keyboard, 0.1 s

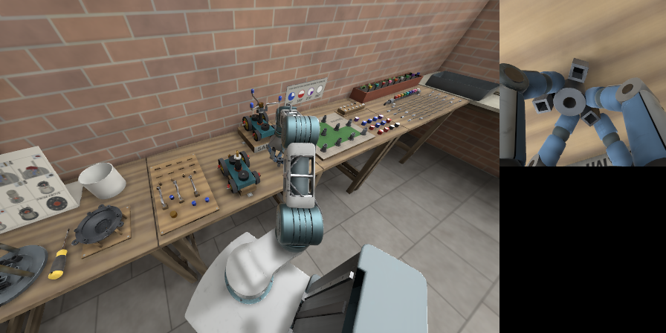R 154 648 682, 0 100 0, -75 0 67, 52, tips 0 -40 157, 15 0 155, 0 31 156, -19 0 156. Base. Head -54 46. Camera 1558, 0 72 69, 100 0 0

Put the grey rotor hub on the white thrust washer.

> a13 r17 s5 e1 x15
